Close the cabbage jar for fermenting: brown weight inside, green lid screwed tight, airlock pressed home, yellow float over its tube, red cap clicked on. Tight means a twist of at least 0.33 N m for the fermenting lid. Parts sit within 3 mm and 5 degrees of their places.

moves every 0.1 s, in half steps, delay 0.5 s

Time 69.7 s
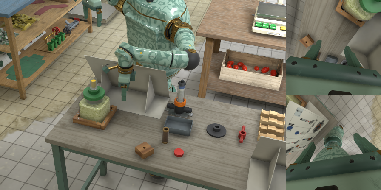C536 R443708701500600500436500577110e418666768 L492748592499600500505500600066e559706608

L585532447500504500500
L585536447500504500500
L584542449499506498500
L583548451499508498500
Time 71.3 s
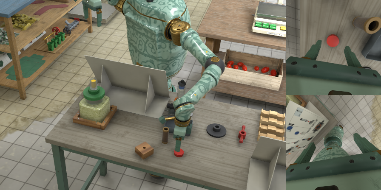C536 R443708701500600500436500577110e418666768 L552787556500600501524499597066e590719615

L500506500
L503518500
L504532499
L504540499498500501500
L503540500
L501530502
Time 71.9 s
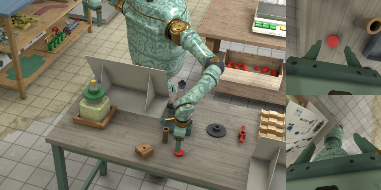C536 R443708701500600500436500577110e418666768 L551787556500600501524499597066e590719615

L501518502
hold
hold
L500500500
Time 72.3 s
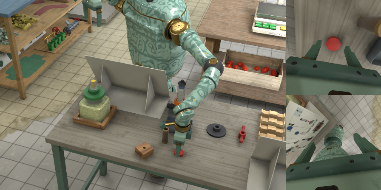C536 R443708701500600500436500577110e418666768 L552794555500600500524500597066e589721615

hold
hold
hold
hold
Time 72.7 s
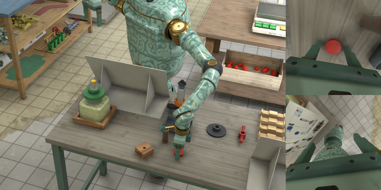C536 R443708701500600500436500577110e418666768 L552798555500600500524500597066e588722615

L498498501
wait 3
L501498502500500500460
L501498502500500500460
L500498500500500500460
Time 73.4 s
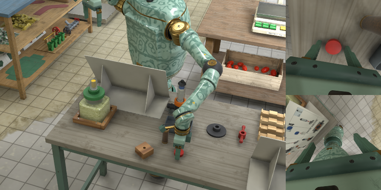C536 R443708701500600500436500577110e418666768 L552798555500600500524500597066e588722615

L500500500500500500460
L500500500500500500490
L501500502500500500490
L501488502500500500490
L501470502
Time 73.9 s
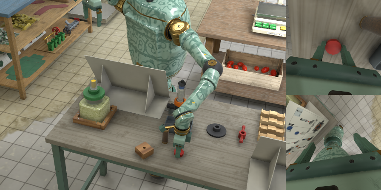C536 R443708701500600500436500577110e418666768 L552798555500600500524500597043e588722615

L498448501
L494426505
L484412512
L473406520
L458408528
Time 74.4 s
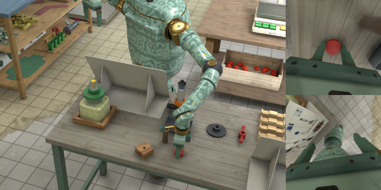C536 R443708701500600500436500577110e418666768 L552797555500600500524500597043e588722615

L444414536
L435424543
L425434547e477484489
L421446551
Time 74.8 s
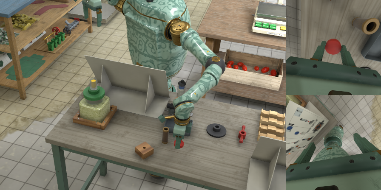C536 R443708701500600500436500577110e418666768 L550782557499600500524501597043e591718616

L416454554
L414460558
L414464558
L413466557
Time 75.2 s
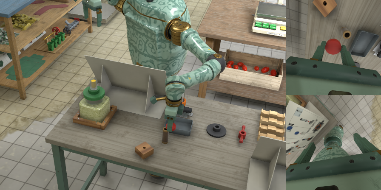C536 R443708701500600500436500577110e418666768 L539764564500600499524501597043e590715615

L413468557
L411468558
L413468557
L413468557
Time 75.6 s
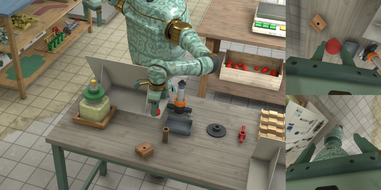C536 R443708701500600500436500577110e418666768 L521754575500600500524500597043e582712612

L414470558
L413470557
L410472556
L410476556
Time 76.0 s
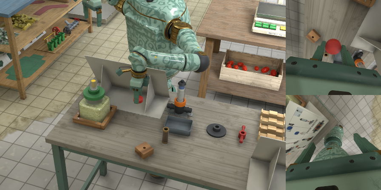C536 R443708701500600500436500577110e418666768 L502747588500600500524500597043e569709609

L410480556
L412486552
L420492546
L433498537
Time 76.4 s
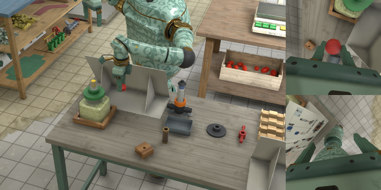C536 R443708701500600500436500577110e418666768 L483740600500600500524500597043e552703609

L449504525
L471506514
hold
hold
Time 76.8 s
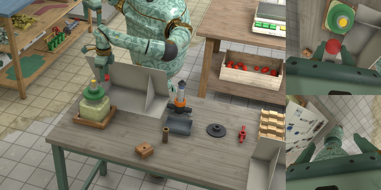C536 R443708701500600500436500577110e418666768 L463736612501600500524500597043e533698613

hold
hold
L499512498
L499526498
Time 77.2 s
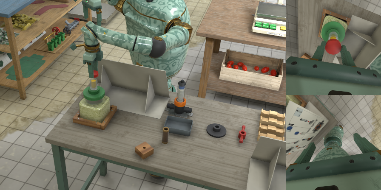C536 R442708701500600500436500577110e418666768 L451736618500600500524500597043e522697618

L500530500
L500528500
L501522502
L501520502
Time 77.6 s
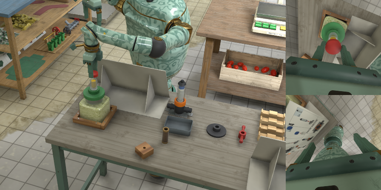C536 R443708701500600500436500577110e418666768 L451736618500600500524500597043e522697618

L501518502
L500514500
L500516500
hold
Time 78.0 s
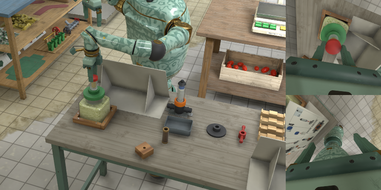C536 R443708701500600500436500577110e418666768 L451743618500600500524500597043e522701617

hold
L502504499
L503496500
L503494500
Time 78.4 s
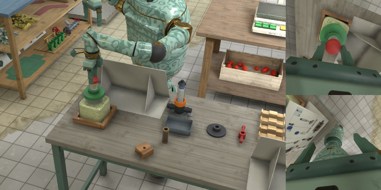C536 R443708701500600500436500577110e418666768 L451745618499600499524501597043e522703617

hold
hold
hold
L503494500502500499523
hold
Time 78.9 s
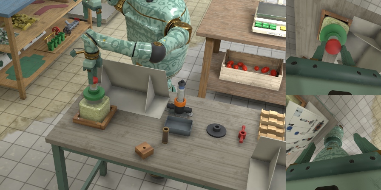C536 R442708701500600500436500577110e418666768 L451745618500600500524500597043e522703617

hold
hold
hold
hold
hold
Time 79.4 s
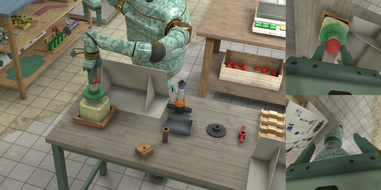C536 R442708701500600500436500577110e418666768 L451745618500600500524500597043e522703617

hold
L498496501
L498482501
L502466503
L510454507
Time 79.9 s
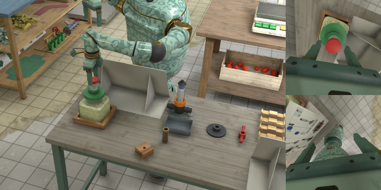C536 R443708701500600500436500577110e418666768 L451744618500600500524500597066e522702617

L523446515
L544444530
L561448542
L571454550499500498500
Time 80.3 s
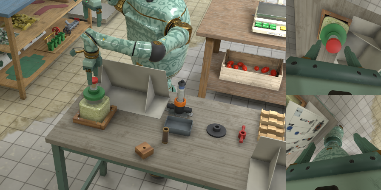C536 R443708701500600500436500577110e418666768 L451743618500600501524499597066e521701617

L575460552
L569466546
L560470541
L545476531
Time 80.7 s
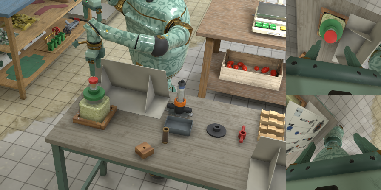C536 R442708701500600500436500577110e418666768 L455732621500600500524500597066e526694617

L528482522
L514490512
hold
hold
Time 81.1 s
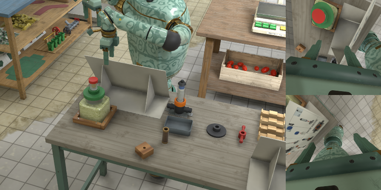C536 R443708701500600500436500577110e418666768 L471723631500600499524501597066e539686615

hold
hold
hold
hold
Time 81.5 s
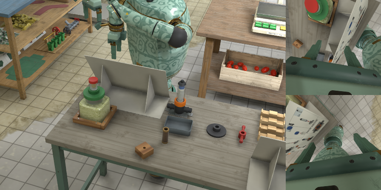C536 R443708701500600500436500577110e418666768 L477719636500600500524500597066e544682615

hold
hold
hold
hold
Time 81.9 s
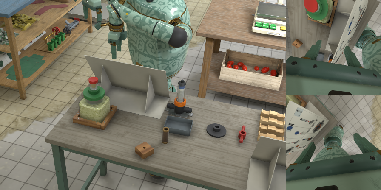C536 R443708701500600500436500577110e418666768 L477719636500600500524500597066e544682615

hold
hold
hold
hold
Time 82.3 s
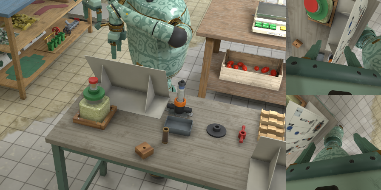C536 R443708701500600500436500577110e418666768 L477719636500600500524500597066e544682615

done
